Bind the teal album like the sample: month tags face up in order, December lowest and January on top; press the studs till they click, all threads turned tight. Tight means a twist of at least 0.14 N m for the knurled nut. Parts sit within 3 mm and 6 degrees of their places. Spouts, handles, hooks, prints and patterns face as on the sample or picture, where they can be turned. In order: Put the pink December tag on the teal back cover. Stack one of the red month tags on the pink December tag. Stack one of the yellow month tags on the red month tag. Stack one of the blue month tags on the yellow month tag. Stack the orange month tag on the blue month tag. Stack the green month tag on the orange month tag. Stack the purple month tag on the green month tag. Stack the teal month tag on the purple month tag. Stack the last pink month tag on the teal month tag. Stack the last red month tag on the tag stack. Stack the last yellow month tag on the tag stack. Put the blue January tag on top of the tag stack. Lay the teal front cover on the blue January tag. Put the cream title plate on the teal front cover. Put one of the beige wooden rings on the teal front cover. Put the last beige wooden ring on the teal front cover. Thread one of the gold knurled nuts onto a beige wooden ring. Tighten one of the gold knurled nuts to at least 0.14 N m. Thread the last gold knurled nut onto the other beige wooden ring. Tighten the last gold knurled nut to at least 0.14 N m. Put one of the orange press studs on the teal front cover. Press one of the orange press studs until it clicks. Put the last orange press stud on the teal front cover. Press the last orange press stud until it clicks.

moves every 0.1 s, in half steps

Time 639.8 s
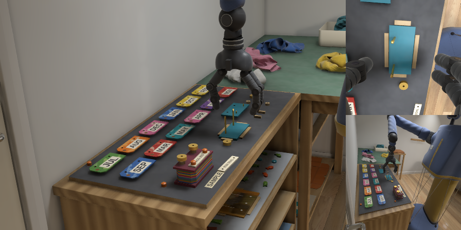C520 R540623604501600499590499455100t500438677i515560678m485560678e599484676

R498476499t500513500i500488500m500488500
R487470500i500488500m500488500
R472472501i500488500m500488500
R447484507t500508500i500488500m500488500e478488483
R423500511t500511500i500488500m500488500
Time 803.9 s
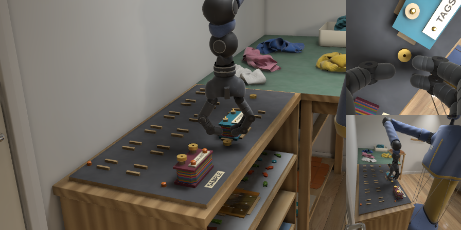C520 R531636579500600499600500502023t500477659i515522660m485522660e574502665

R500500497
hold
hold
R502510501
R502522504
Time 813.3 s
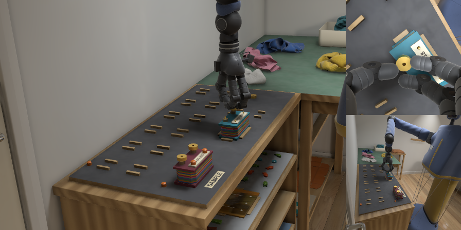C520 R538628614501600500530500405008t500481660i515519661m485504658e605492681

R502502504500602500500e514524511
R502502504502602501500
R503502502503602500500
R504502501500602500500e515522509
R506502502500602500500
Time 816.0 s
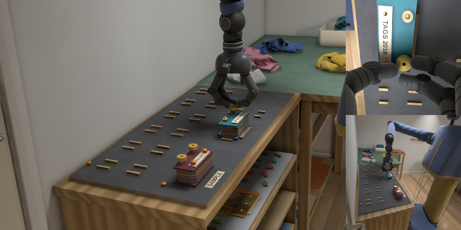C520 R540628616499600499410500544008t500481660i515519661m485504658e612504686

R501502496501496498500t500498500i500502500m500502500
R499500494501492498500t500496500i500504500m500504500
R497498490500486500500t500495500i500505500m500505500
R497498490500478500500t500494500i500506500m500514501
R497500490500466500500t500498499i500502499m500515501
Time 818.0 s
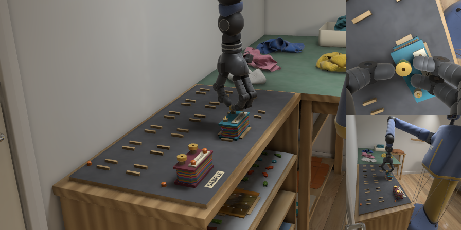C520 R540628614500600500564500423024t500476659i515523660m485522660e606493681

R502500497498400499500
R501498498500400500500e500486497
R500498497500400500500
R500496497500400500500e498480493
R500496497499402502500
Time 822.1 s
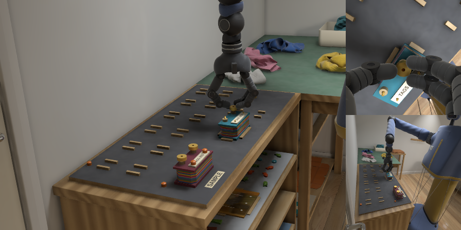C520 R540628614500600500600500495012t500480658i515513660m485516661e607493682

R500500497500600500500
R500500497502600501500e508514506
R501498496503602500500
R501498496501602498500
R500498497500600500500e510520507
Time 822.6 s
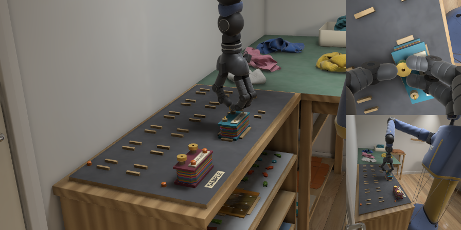C520 R540628614500600500564500423012t500480658i515513660m485515661e607497683

R500498497502598501500e505506504
R500498497503596500500e500496500
R500498497501596498500
R500498500500598500500e509512505
R500498500500602500500
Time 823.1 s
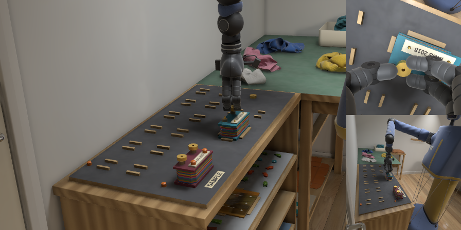C520 R539628614500600500473500404012t500480658i515513660m485516661e608499683

R501498498502602501500
R500498497502602501500e508516506
R500498497500602500500
R501498498500602500500
R501498498501602498500e507518508
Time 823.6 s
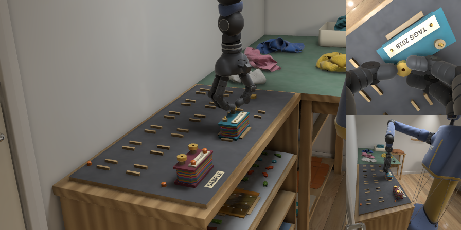C520 R539628614500600500407500463012t500480658i515513660m485515661e610503685

R501498498501602498500
R501500496500600500500e506514505
R502500497502596501500t500506497m500491495
R501498498500564500500
R501498498500528500500
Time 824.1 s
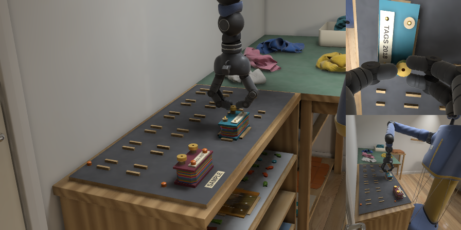C520 R539628614500600500409500542012t500480658i515513660m485515661e610506686

hold
hold
R502500497t500505498i500496498m500493496
R502500497500494500500t500502499i500498499m500497498
R502500497500488500500t500499500i500501500m500501500
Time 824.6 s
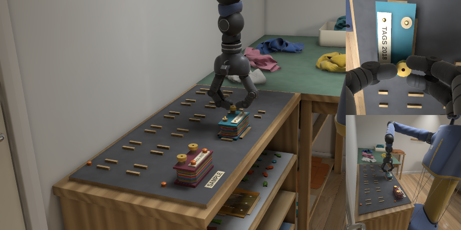C520 R539628614500600500410500544012t500480658i515513660m485515661e610506686

R503500500500478500500t500498500i500502500m500502500
R501500498500448500500t500496500i500504500m500504500e501492498
R501498498500420500500t500495500i500504500m500505500
R501496496500404500500t500497500i500508500m500506500
R501496496500402500500t500499500i500506500e500484497
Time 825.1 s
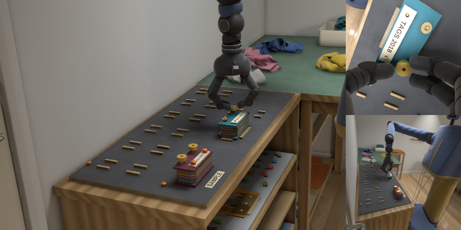C520 R539629614500600500400500494022t500475658i515519660m485521661e610504685

R501498496500402500500t500501500
R500498497500402500500
R498496499500402500500m500500499e498488499
R501498498500402500500
R500496497500402500500e496484495
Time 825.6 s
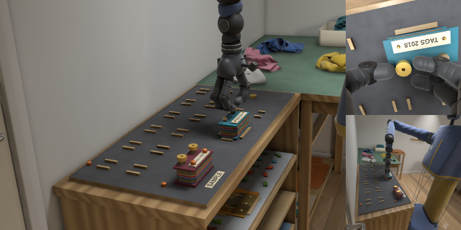C520 R539629614500600500441500419024t500476658i515522660m485523660e608500684

R501498496500402500500
R500496497500402500500
R501496498500402500500e500486497
R501498498500400500500
R500498497500398500500e497488498
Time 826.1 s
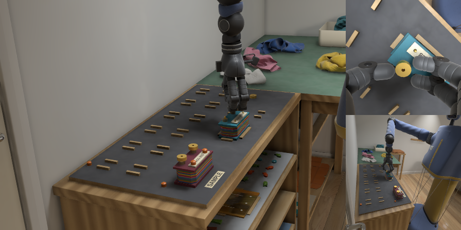C520 R540629614500600500526500404024t500476658i515523660m485523660e607496683

R500498497500398500500
R500498497500398500500e496484495
R501498498500398500500
R500496497500396500500e498486496
R500496497498398499500
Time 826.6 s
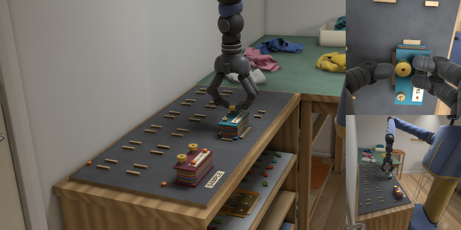C520 R539629614500600500593500463024t500476658i515523660m485523660e606492681

R500498497500398500500e496484495
R500498497500400500500
R501496496500400500500e498486496
R502498497500402500500e499484494
R501498498500402500500
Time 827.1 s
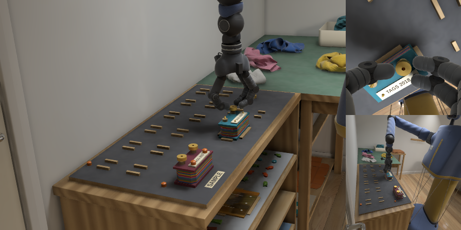C520 R539629614500600501586500551024t500476658i515523660m485523660e604487679

R500498497498402499500
R500496497498402499500e500486497
R501498498500402500500
R500496497499402502500e499484494
R500498497499402502500
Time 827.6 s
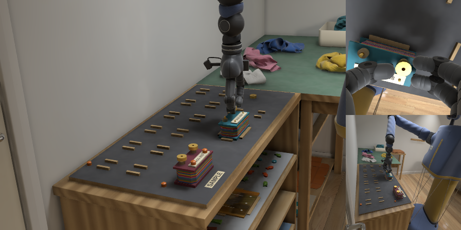C520 R540629614500600500515500599024t500476658i515523660m485523660e603483677

R500496497500402500500
R501498498500404500500e496486492
R500498497500414500500
R500498497500450500500
R500496497500482500500
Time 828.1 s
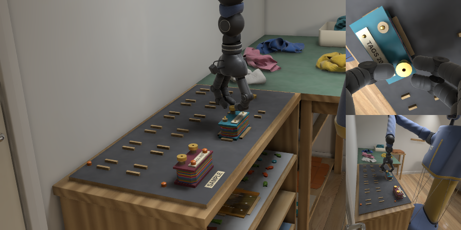C520 R539629614500600500444500583024t500476658i515523660m485523660e601479675

R501496498
hold
hold
R500498497500502500500t500501500i500498500m500499500
Rt500505500i500495500m500495500
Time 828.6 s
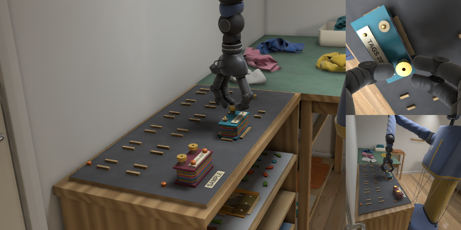C520 R539629614500600500444500583024t500476658i515522660m485523660e602479675

R500500497500502500500
R500498497500502500500i500495500m500495500
R501498498500504500500t500498500i500495500m500495500
R501498498500506500500i500495500m500495500
R500498497500512500500t500498500i500495500m500495500
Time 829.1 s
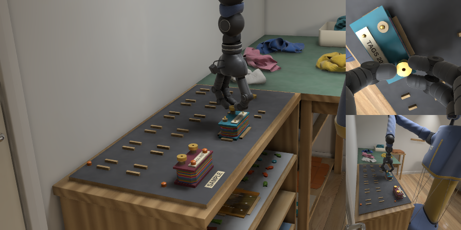C520 R539629614500600500446500584014t500478658i515515660m485515660e602479676

R500498497500522500500i500501500m500495500
R501498496501552498500t500502499i500499499m500499499e501512506
R501498496503582500500t500505498i500497498m500498498
R501498496502598501500t500508497i500495497m500496497e507516508
R500498497502602501500m500494496
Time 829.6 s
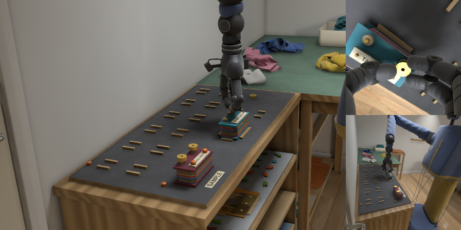C520 R539629614500600500497500600013t500479658i515514660m485514660e602482677

R500498497500602500500t500508497i500493497m500493496
R500498497500602500500
R500498497500602500500e508518509
R501498498501602498500t500507497
R500498497501602498500
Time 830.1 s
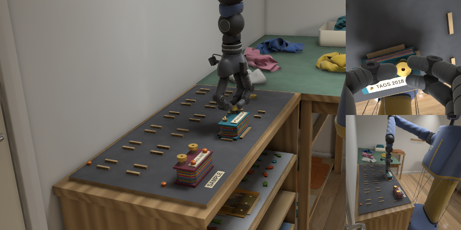C520 R539629614500600500577500563013t500480658i515514660m485515661e604486679

R500498497500602500500e508520509
R501498498502600501500
R501500498503600500500
R500498497501602498500
R500498497500602500500e508522509
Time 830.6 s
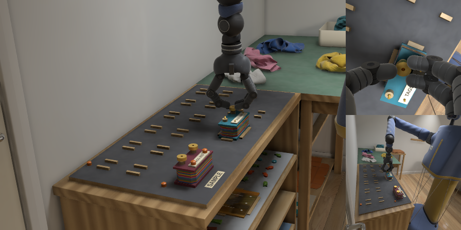C520 R539629614500600500597500477013t500480658i515514660m485515661e605492681

R500498497500602500500
R502498497500602500500e510518507
R501498498500602500500
R500498497502602501500e508518506
R501498498503602500500
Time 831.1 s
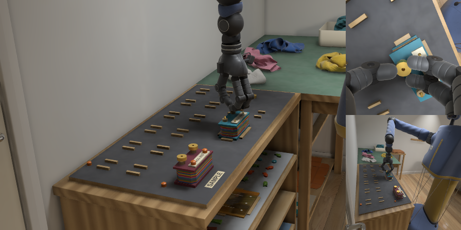C520 R539629614500600500549500413013t500480658i515514661m485515661e607496683

R500498497501602498500e507520508
R500498497500602500500
R501498498500602500500e511520509
R502498497500602500500
R502498497502600501500e509514505
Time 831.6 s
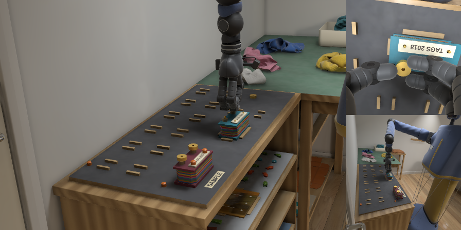C520 R539629614500600499452500412013t500480658i515514661m485515660e608500684

R501498498502600501500
R501498498501602498500e506516505
R501498498500602500500
R501498496500602500500e506516505
R501498496500602500500
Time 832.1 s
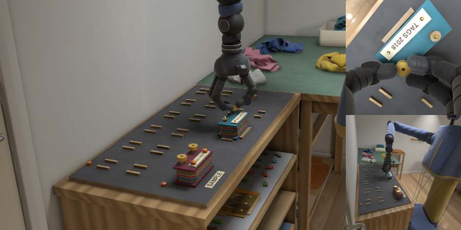C520 R539629614500600499401500484013t500480658i515514661m485515661e610504685

R501498498501602498500
R501498498503590500500e505514504
R500498497502552501500
R500498497500518500500
Rt500507497i500493496
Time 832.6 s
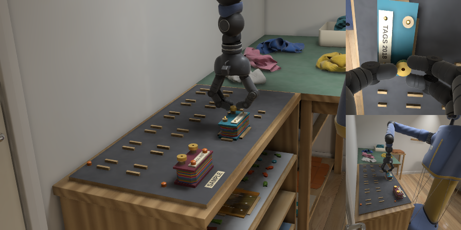C520 R539629614500600500410500543013t500480658i515514661m485515661e610506686

Rt500505499i500494497m500494497
Rt500503499i500496498m500496498
Rt500501500i500499500m500499500
R501498498502496501500t500499500i500501500m500501500
R500498497502488501500t500497500i500503500m500503500
R500500497500474500500t500496500i500504500m500504500
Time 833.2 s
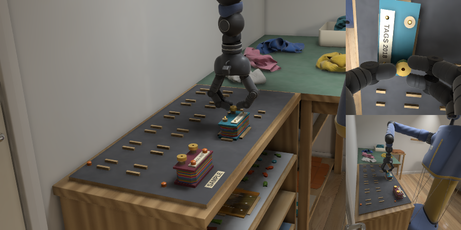C520 R539629614500600500407500538016t500478659i515516661m485516661e610506685

R500498497500444500500t500495500i500507500m500508500e503494500
R502498497500416500500t500499500i500506500
R501496496500402500500e501488498
R500496497500400500500i500502499m500501499
R500498497500398500500e498488499
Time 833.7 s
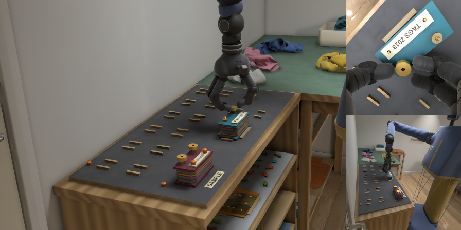C520 R539629614500600500408500462025t500476659i515522660m485523660e609503685

R501498498498398499500
R500496497500398500500e498484496
R500498497500398500500
R500496497500398500500e498482496
R500496497500398500500
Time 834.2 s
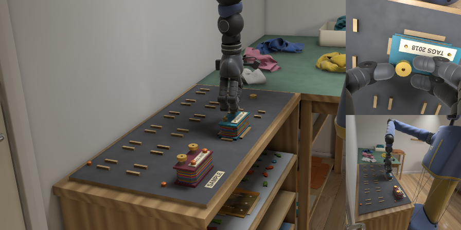C520 R539629614500600500475500403024t500476659i515523660m485522660e608499683

R500498497500398500500
R501498498500400500500e500486497
R501498498500400500500
R500496497500398500500
R501498496500398500500e497490498
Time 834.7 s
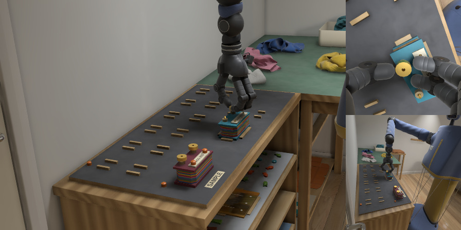C520 R539629614500600500561500421024t500476659i515523660m485522660e607495682

R500498497500398500500
R500496497500398500500e498484496
R500498497500398500500
R501496498500398500500e501484496
R501498498498398499500
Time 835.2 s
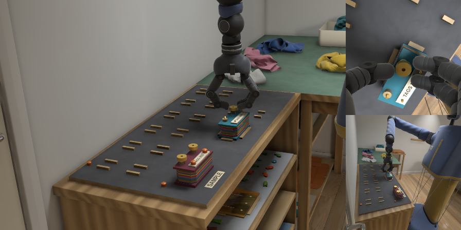C520 R539629614500600501600500501024t500476659i515523660m485522660e605491681

R500496497498398499500e498486496
R500498497500398500500e496482495
R501498496499398502500
R501498496500398500500e500488497
R501496498500398500500e498482493
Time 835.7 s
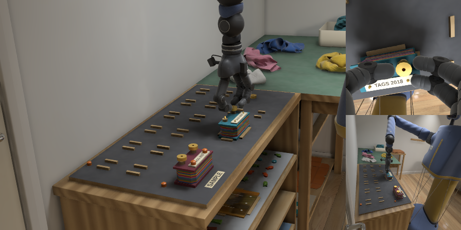C520 R539629614500600500559500580024t500476659i515523660m485522660e604486679

R500496497500398500500
R500498497500400500500
R501498498500398500500e498488496
R501498498498398499500
R500496497498398499500e498482493
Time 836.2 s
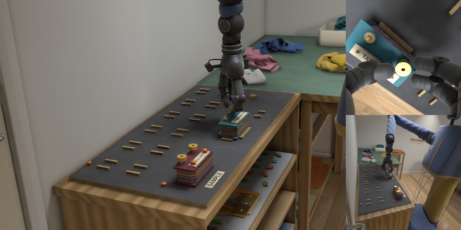C520 R540629614500600500481500598024t500476659i515523660m485522660e602482677

R500498497500414500500
R500496497500452500500
R500498497500484500500
hold
R501498498
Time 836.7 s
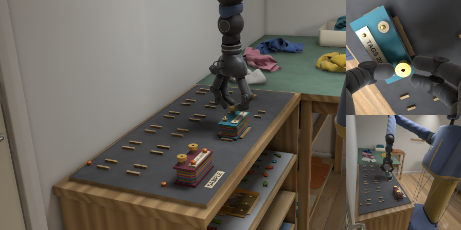C520 R539629614500600500444500583024t500476659i515523660m485522660e601480675

Rt500505500i500495500m500495500
R501496498500502500500
Rt500505500i500495500
R500498497500502500500t500499500i500495500m500495500
R500498497500504500500i500495500m500495500
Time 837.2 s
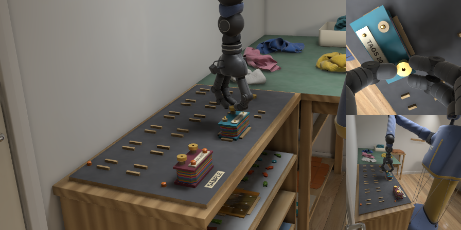C520 R540629614500600500445500584015t500479659i515516660m485516660e602480676

R501498498500504500500i500495500m500495500
R501498498500508500500i500495500m500495500
R501498496500512500500t500501500i500499500m500499500
R501498496502530501500t500505498i500499499m500498499e502506504
R501500496502562501500t500507497i500497498m500496498
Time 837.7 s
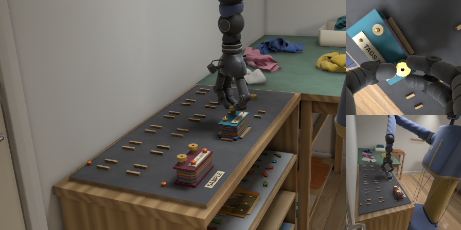C520 R539629614499600500460500592012t500479659i515513660m485514661e602480676

R501500496500588500500t500507497m500495497e509520512
R501498498500600500500i500495497m500494496
R501498498501602498500t500507497e509522512
R500498497501602498500
R500498497502602501500e507520508
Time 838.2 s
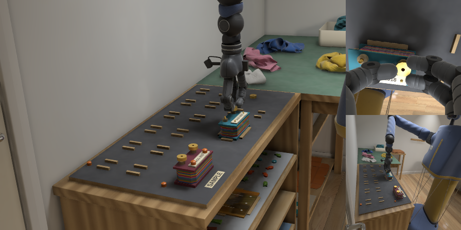C520 R540629614500600500539500592012t500480658i515514660m485514661e603485678

R501498496502602501500
R501498496500602500500e508520509
R500498497500602500500
R500498497501602498500e505522509
R500498497501602498500e505518506
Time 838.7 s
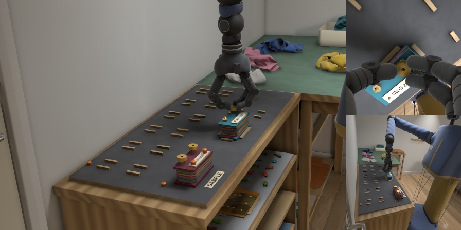C520 R540629614500600500599500516012t500480658i515514660m485515660e605489680

R500498497502602501500
R500498497502602501500
R501498498500602500500e508522509
R501498498501600498500
R500498497501600498500e505516506
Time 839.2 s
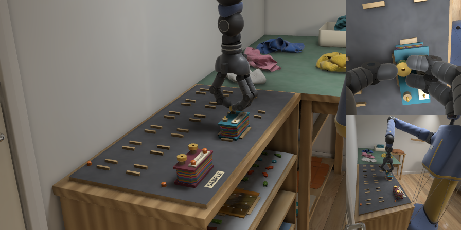C520 R540629614500600500579500438012t500480658i515514660m485515660e606494682

R500498497500602500500
R500498497502602501500e510518507
R502498497502602501500
R500498497501602498500e507520508
R500498497500602500500e508518506
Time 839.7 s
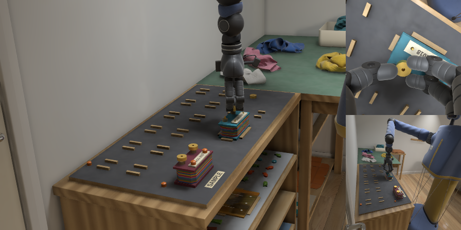C520 R539629614501600500490500401012t500480658i515514660m485515660e608498683

R501498498500602500500
R502498497500602500500e511516506
R501498498501602498500
R500498497503602500500t500505497i500494496m500492495
R501498498502602501500e511518506
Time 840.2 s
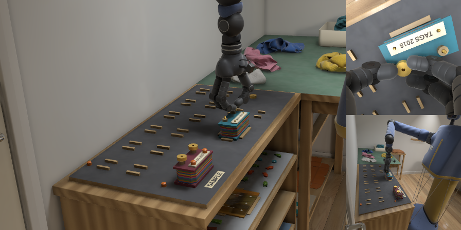C520 R539629614500600500415500448012t500480658i515514660m485515660e609502684

R501498498500600500500
R501498498500600500500
R501498498500602500500e506516505
R502498497501602498500
R502498497500580500500
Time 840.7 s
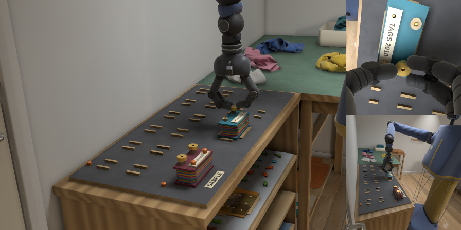C520 R539629614500600499406500535012t500480658i515514660m485515660e610505685

R501498496502540501500
R501498498502512501500
hold
hold
R501498498500498500500t500505498i500495497m500493496
R501498498500496500500t500502499i500498499m500497498
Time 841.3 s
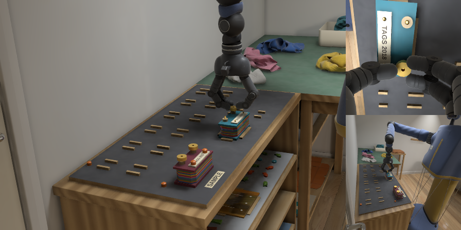C520 R539629614500600500410500544012t500480658i515514660m485515660e610507686

R501498498500490500500t500499500i500501500m500501500
R501498498500478500500t500498500i500502500m500502500
R501498498500448500500t500496500i500503500m500504500e501492498
R501498498500416500500t500495500i500504500m500505500
R501498496500402500500t500497500i500507500m500506500e500486497
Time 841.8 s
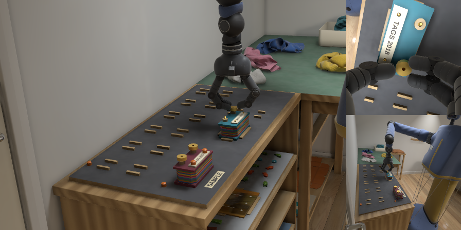C520 R540629614500600500401500510019t500476658i515517660m485518660e610505685

R500496497500400500500t500499500
R500496497500398500500t500501500e500484497
R500498497498398499500i500501500
R500498497500400500500t500501501
R500498497500400500500e498488499
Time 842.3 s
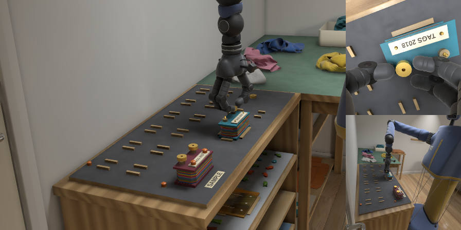C520 R539629614500600500431500428024t500476658i515522660m485522660e609502684

R500496497500400500500
R500496497500400500500e498482496
R501498496500398500500
R501498498500398500500
R501496498500400500500e498486496
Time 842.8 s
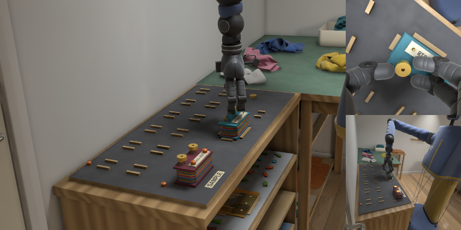C520 R540629614500600500515500401024t500476659i515522660m485522660e607498683

R500498497500400500500
R498496496500414500500
R500498497500452500500
R501498498500484500500
hold
